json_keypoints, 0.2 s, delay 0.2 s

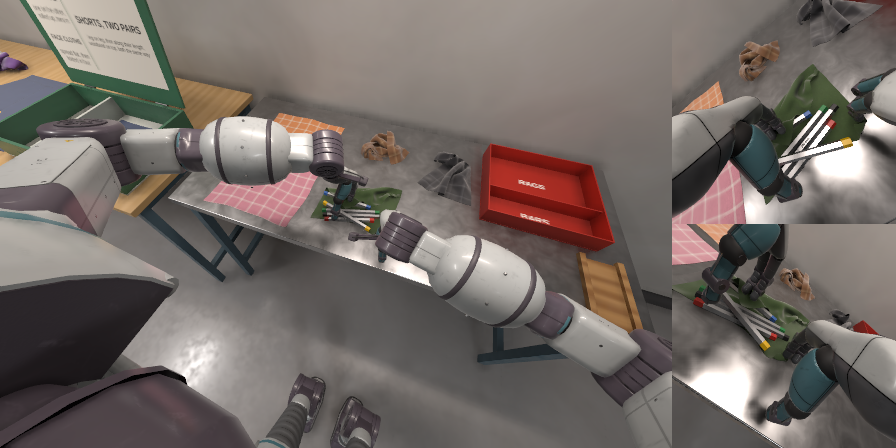R 536 35 22, -1 -5 -100, 99 16 -2, 90, tips 21 3 153, 29 113 154, 6 113 154. L 590 202 53, -26 0 -96, -96 0 26, 90, tips 21 -2 153, 30 -113 155, 6 -113 154. Base. Head 24 57. Camera 155 28 671, 49 22 -84, 41 -91 0
{"right": {"points": [537.8, 40.7, 141.4, 482.0, 25.9, 22.7, 590.3, 43.7, 20.4], "thumb": [21.0, 3.0, 153.2], "index": [29.4, 113.4, 154.5], "middle": [6.0, 112.9, 154.3]}, "left": {"points": [621.4, 202.0, 169.2, 536.6, 202.2, 67.9, 643.2, 201.7, 38.9], "thumb": [21.5, -2.2, 152.9], "index": [30.3, -113.2, 154.6], "middle": [5.8, -112.9, 154.5]}, "base": [0.0, 0.0, 0.000], "head": [0.421, 1.001]}

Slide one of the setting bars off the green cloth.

{"right": {"points": [539.5, 40.3, 139.5, 482.9, 25.2, 21.4, 590.8, 42.6, 18.1], "thumb": [21.1, 3.4, 153.2], "index": [30.4, 112.4, 155.5]}, "left": {"points": [638.6, 206.3, 156.4, 554.2, 206.5, 54.9, 660.3, 206.0, 26.2], "thumb": [21.2, -2.7, 153.1], "index": [29.3, -113.0, 154.6], "middle": [5.8, -112.8, 154.5]}, "head": [0.420, 1.001]}
